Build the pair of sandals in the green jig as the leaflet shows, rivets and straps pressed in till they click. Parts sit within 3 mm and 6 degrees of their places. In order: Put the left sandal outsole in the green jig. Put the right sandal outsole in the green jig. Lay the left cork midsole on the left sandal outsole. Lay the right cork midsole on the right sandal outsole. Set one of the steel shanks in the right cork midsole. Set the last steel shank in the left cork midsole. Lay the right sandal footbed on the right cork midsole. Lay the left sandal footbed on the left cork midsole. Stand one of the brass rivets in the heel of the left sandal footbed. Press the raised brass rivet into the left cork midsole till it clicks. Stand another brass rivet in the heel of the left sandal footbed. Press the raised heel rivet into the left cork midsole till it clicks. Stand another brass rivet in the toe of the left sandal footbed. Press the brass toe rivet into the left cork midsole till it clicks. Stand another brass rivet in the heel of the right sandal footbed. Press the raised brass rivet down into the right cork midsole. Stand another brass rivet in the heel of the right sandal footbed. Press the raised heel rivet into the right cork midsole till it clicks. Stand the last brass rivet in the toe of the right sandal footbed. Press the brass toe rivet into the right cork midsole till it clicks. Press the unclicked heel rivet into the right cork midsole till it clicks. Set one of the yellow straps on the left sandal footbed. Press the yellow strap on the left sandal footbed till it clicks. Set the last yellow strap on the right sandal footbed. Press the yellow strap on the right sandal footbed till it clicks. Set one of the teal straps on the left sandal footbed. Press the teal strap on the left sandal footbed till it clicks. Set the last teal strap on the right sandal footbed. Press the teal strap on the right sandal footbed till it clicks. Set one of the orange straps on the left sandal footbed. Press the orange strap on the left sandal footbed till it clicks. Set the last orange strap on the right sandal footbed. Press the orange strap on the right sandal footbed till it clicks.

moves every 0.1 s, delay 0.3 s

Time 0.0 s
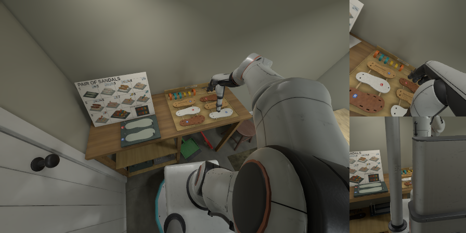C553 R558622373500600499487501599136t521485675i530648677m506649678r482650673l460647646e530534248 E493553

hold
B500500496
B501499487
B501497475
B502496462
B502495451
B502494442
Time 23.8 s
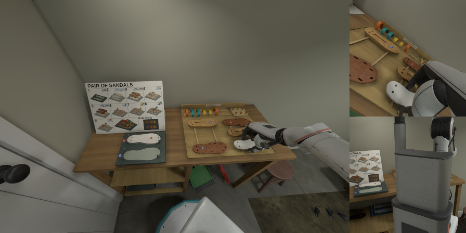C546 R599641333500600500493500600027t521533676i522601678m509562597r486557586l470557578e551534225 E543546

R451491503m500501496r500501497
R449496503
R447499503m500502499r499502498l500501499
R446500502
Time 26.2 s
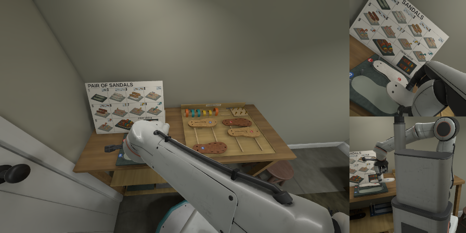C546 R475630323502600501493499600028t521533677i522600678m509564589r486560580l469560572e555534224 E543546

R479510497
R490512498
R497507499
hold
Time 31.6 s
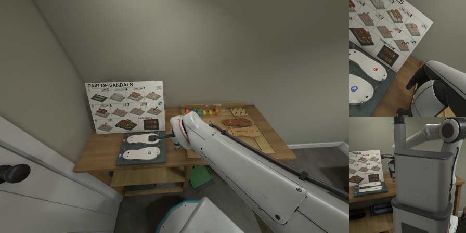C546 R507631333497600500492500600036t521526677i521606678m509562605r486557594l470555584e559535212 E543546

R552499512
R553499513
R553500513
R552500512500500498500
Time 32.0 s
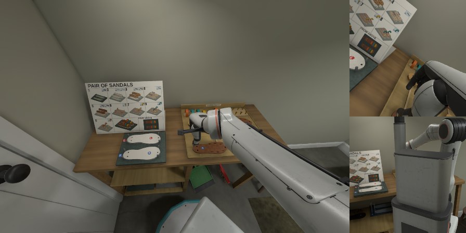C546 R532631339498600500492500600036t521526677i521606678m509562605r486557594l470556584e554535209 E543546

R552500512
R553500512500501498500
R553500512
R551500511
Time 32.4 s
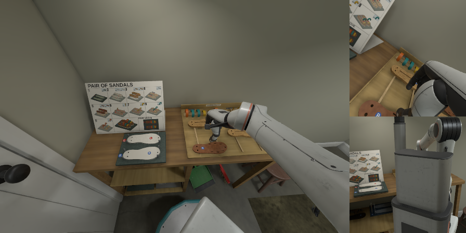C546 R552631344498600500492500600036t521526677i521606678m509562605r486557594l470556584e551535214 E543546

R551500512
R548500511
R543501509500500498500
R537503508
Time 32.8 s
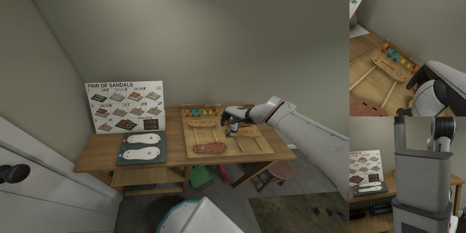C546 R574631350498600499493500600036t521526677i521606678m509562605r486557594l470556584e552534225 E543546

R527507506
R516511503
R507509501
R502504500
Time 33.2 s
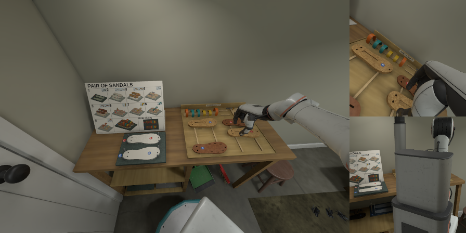C546 R593632355499600499493501600036t521526677i521606678m509562605r486557594l470556584e557534235 E543546

hold
hold
hold
hold
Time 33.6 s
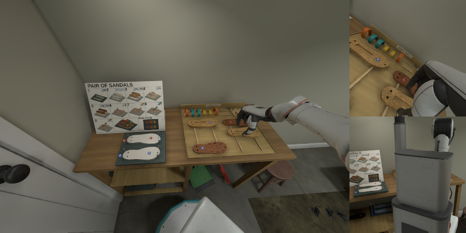C546 R598636356500600499493501600036t521526677i521606678m509562605r486557594l470556584e559535239 E543546

R499499499
hold
hold
hold
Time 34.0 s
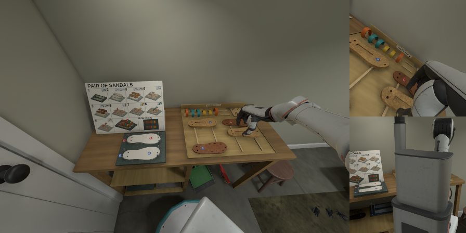C546 R598636356500600499493501600036t521526677i521606678m509562605r486557594l470556584e559535239 E543546

R500505498501501500500
R500511497
R501514497
R501514499
R500512499500501500500
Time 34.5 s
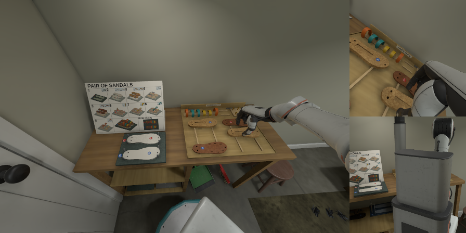C546 R598637356500600500494500600036t521526677i521606678m509562605r486557594l470556584e559535239 E543546

R500508499
hold
hold
R500499499
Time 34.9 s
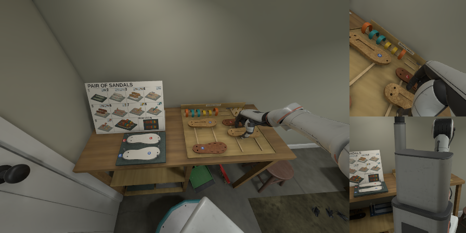C546 R598643355500600500495500600036t521526677i521606678m509562605r486557594l470556584e560535241 E543546

hold
Rt500504500i500496500
Rt500509500i500491500
Rt500513500i500487500
Rt500507500i500492500
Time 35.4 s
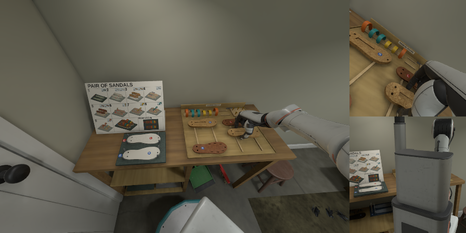C546 R598644356500600500495500600036t521527677i521606678m509562605r486557594l470556584e560535241 E543546

Rt500508498i501490498m500500498r500500498l501500499
Rt502517496i503481495m500499495r500500496l501500496
R500498499t502526493i504474492r500500496
R500491499i503476493m500500495r500500496l501501496
R500482499t502529493i503474493m500500495r500500496l501501496
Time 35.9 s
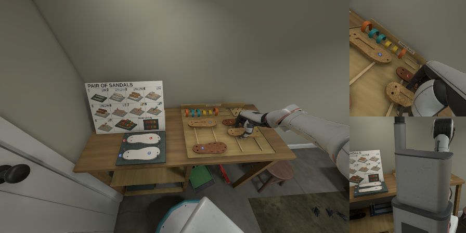C546 R598644356500600500495500600029t521531678i521601679m509562605r486557594l470556584e560535241 E543546

R498473499t502528493r500500496
R494469498m500500496r500501496l500501497
R479472497m500500496r500501496l500501497
R462481496
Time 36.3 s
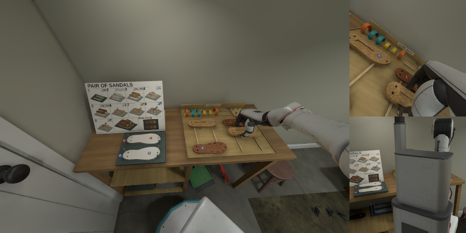C546 R598640355500600500495500600027t522532677i521600678m509562598r486557589l470557579e559535239 E543546

R451490496t502527493m500500496r500501496l500501497
R447496496
R447499495500499501500m500501497r499501497l500501498
R447499495
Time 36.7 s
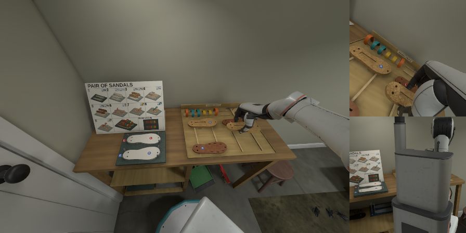C546 R589629355500600500495500600027t522532677i521600678m509561593r486558584l470558575e555534232 E543546

R447499495m500502499r499502498l500501499
R446499495
R448500495
R448499495
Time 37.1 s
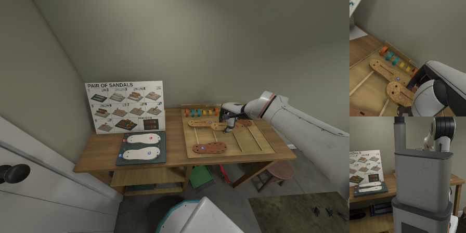C546 R566628353501600500494500600027t522532677i521600678m509562590r486559581l469559573e551534223 E543546

R447499495
R447499495
R447500495
R446500495
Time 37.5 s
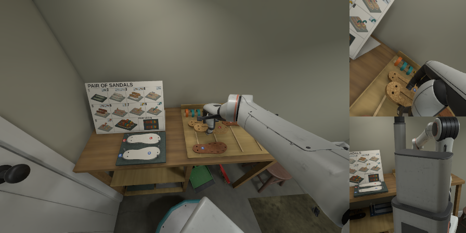C546 R542628351501600500494500600028t522532677i521600678m509564589r485560580l469560572e552534219 E543546

R447499495500499502500
R448499495
R447499495
R448500495
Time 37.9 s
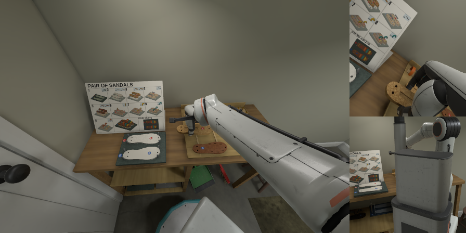C546 R519628349501600500494500600028t522532677i521600678m509564589r485560580l469560572e554534221 E543546

R448500496
R448500496
R448499495
R447499495
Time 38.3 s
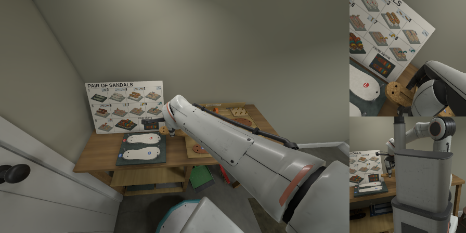C546 R496628347501600500494500600028t522532677i521600678m509564589r485560580l469560572e552534228 E543546

R451500495
R454501496
R459504496500499501500
R468508497
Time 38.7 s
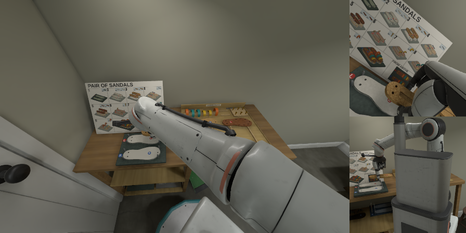C546 R472628345501600500494500600028t522532677i521600678m509564589r485560580l469560572e544535236 E543546

R481512498
R492513499
R499509500
hold
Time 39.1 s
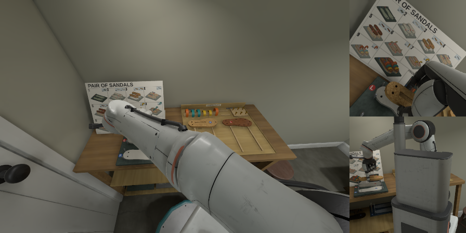C546 R453631343501600500493500600028t522532677i521600678m509564589r485560580l469560572e533538243 E543546

hold
hold
hold
hold
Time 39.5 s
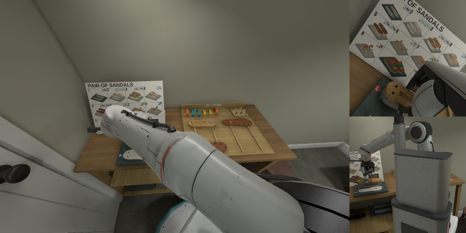C546 R452635343500600500493500600028t522532677i521600678m509564589r485560580l469560572e533538244 E543546

hold
R502499500
hold
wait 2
R500503499500500497500
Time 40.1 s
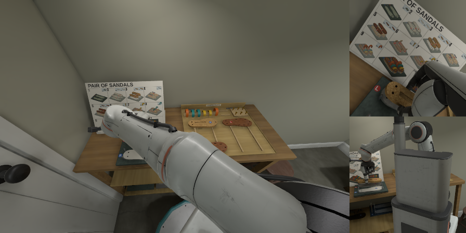C546 R452634343500600500493500600028t522532677i521600678m509564589r485560580l469560572e533538244 E543546

R499507498500499495500
R499510499
R500511499
R501510499
R501508500
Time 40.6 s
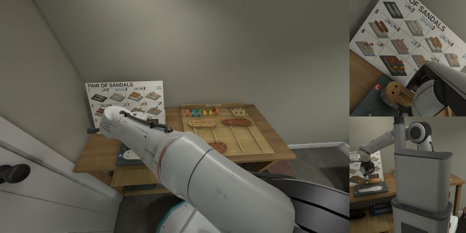C546 R452636343504600500492500600028t522532677i521600678m509564589r485560580l469560572e531538245 E543546

R501505500
hold
hold
hold
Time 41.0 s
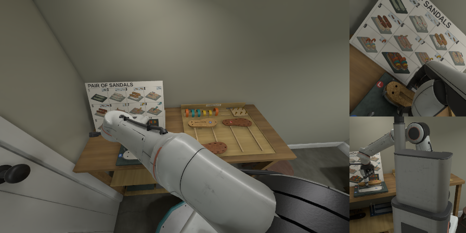C546 R452641343505600500492500600028t522533677i521600678m509564589r485560580l469560572e530539246 E543546

Rt501514497i502486497
Rt500501500i500499500
Rt500499500i500501500
Rt500499500i500502500
Rt500498500i500502500
Rt500498500i500502500
Rt500495500i500504500m500499506r500500504l501497503
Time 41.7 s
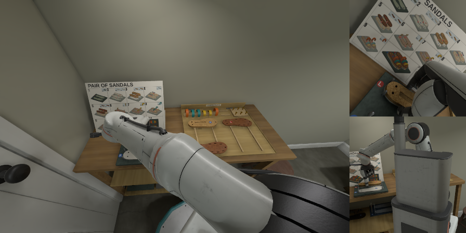C546 R452641343505600500492500600031t521530677i521602679m509564589r485560580l469560572e530539246 E543546

Rt500497500i500503500m500498510r500498505l500498504
Rm500497511r501496506l501497508
Rm499500508r500498507l501499504
R501495499m499500506l502497505
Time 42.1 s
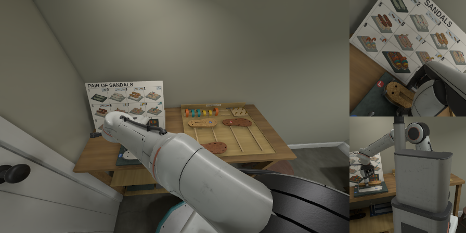C546 R452641343505600500492500600036t521527677i521606679m509563593r486560582l469558574e530539246 E543546

R501487499r500500506l501498504
R506480500r500500503
R515477502t500501500m500501501r500500503l500500502
R528480504r500500502l500501502
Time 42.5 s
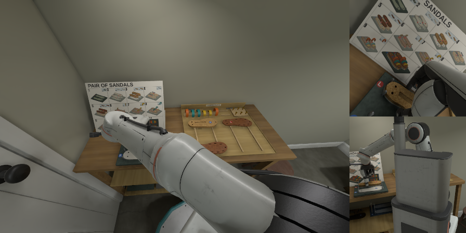C546 R452640343505600500492500600036t521526677i521607679m508561603r486557589l470555580e530539246 E543546

R541488506
R549495507m500500501
R552499508
R554500509500500501500
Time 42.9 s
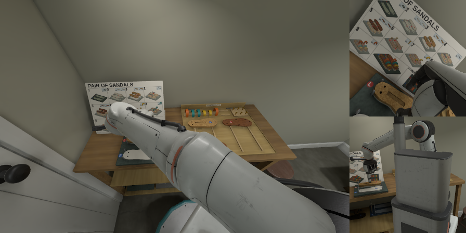C546 R461632344504600501492500600036t522527677i521607679m508562605r486557593l470555584e535537243 E543546

R553499510
R553499512
R552499514500500500500
R550499516
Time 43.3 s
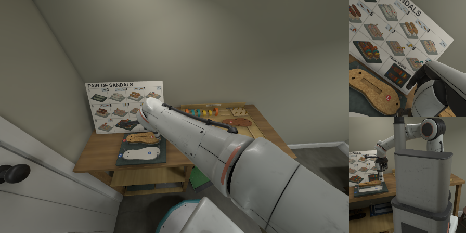C546 R483631348503600500491500600036t521527677i521607679m509562605r486557594l470555585e545535236 E543546

R551499519500501500500
R550499520
R549499521500500500500
R547499521
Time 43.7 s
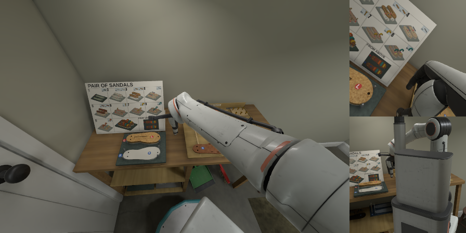C546 R505631355501600500491500600036t521527677i521607679m509562605r486557594l470555585e550534232 E543546

R546500521501500500500
R541501519
R535503517
R525507512
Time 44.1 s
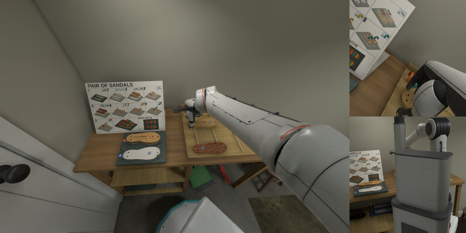C546 R525631365500600499491501600036t521527677i521607679m509562605r486557594l470555585e550534235 E543546

R515510506
R508509502
R503504500
hold
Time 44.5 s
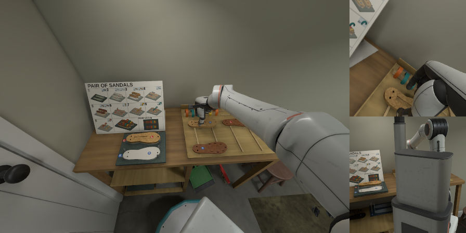C546 R539634371500600499491501600036t521527677i521607679m509562605r486557594l470555585e551535241 E543546

hold
hold
hold
R499499499
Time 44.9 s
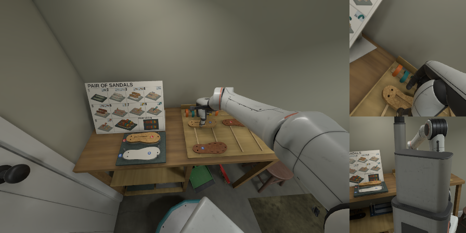C546 R540636372500600500491500600036t521527677i521607679m509562605r486557594l470555585e552535243 E543546

R499499498
hold
hold
hold
R501505499500500501500
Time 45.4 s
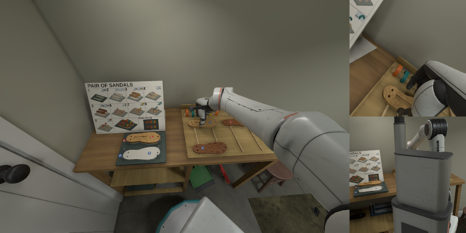C546 R540636372500600500491500600036t521527677i521607679m509562605r486557594l470555585e552535242 E543546

R502511499
R502514500
R502514499
R501512499
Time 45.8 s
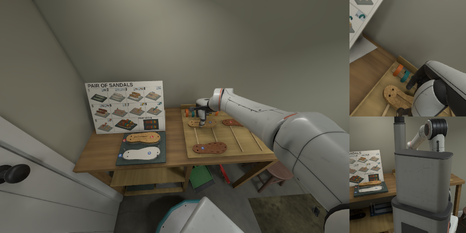C546 R540637372500600500491500600036t521527677i521607679m509562605r486557594l470555585e552535243 E543546

R500508499
hold
hold
R501499499
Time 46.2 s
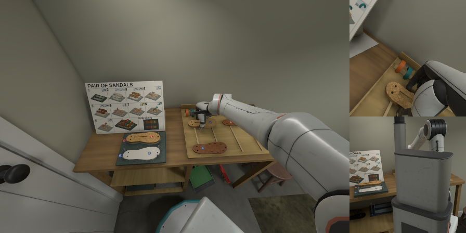C546 R540643372499600500491500600036t521527677i521607679m509562605r486557594l470555585e552536245 E543546

hold
Rt500504500i500496500
Rt500509500i500490500
Rt500513500i500486500
Rt500503500i500495500
Rt500508498i501490497m500500498r500501498l501501498
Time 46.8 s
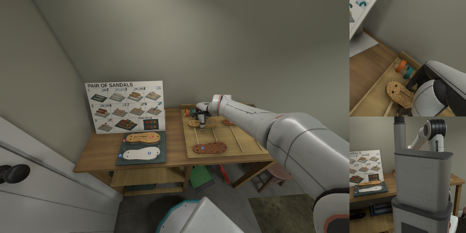C546 R540644372500600500491500600035t522528677i521606679m509562605r486557594l470555585e552536245 E543546

Rt501518495i502481494m500499495r500500496l501501496
R500498499t502526493i503475493r500500496
R500491499i503477494m500500495r500500496l501501496
R500482499t502527493i503476494m500500495r500500496l501501496
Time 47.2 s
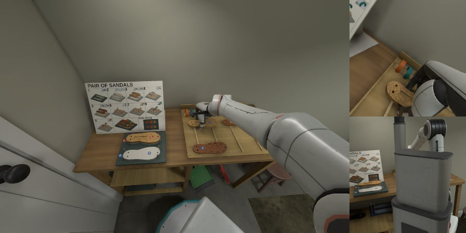C546 R540644372500600500491500600029t521531677i521601679m509562605r486557593l470555584e552536245 E543546

R499472498r500500496
R495467496i503475494m500500496r500501496l500501497
R482472488t502526494m500500496r500501496l500501497
R467481479
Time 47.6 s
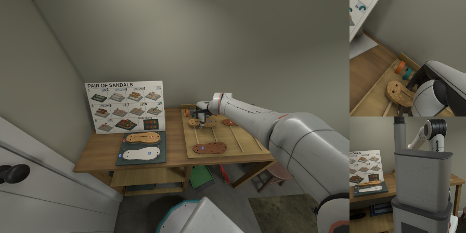C546 R540640372500600500491500600027t521532677i522600678m509561598r486557588l470557579e552536244 E543546

R458491474500501500500m500501496r499501496l500501497
R454497472
R453500472
R454499472m500502498r500502498l500501499
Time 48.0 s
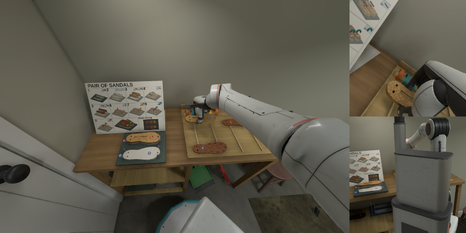C546 R532629367500600500492500600027t521533677i521600678m509561593r486558583l470558575e551534236 E543546

R454499471
R455500472
R453500471
R453500471
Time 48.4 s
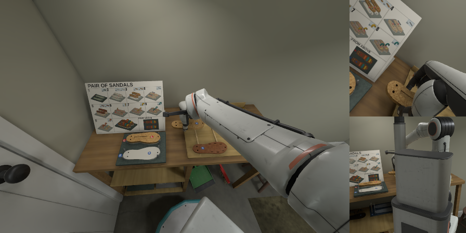C546 R512628355500600501493499600027t521533677i521600678m509563590r486559580l469559573e552534228 E543546

R454500471
R454500472
R454500472
R455500472498500501500
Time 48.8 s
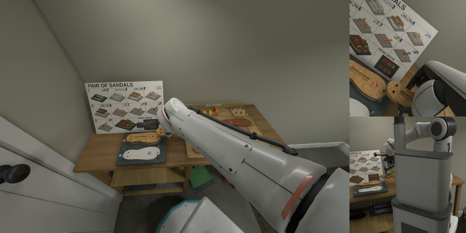C546 R492628342501600501493499600028t521533677i521600678m509564589r486560580l469560572e553534226 E543546

R456500473
R459501475
R464503478
R471507482
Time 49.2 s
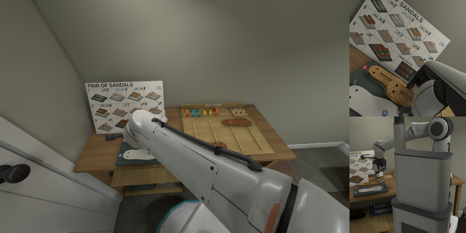C546 R470628329500600501493499600028t521533677i521600678m509564589r486560580l469560572e549534229 E543546

R482511489
R492513494
R498508498
hold
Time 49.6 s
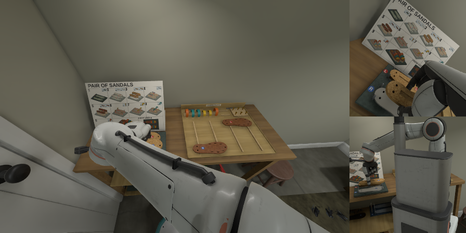C546 R456630320500600501493499600028t521533677i521600678m509564589r486560580l469560572e545534231 E543546

hold
hold
hold
hold
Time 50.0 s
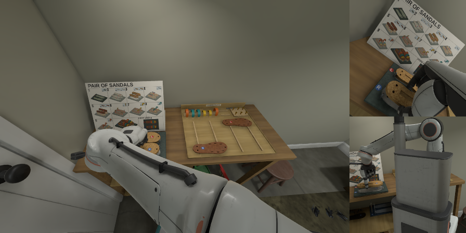C546 R454634319500600500493500600028t521533677i521600678m509564589r486560580l469560572e543534233 E543546

R502500501
hold
hold
hold
R501504500500500499500
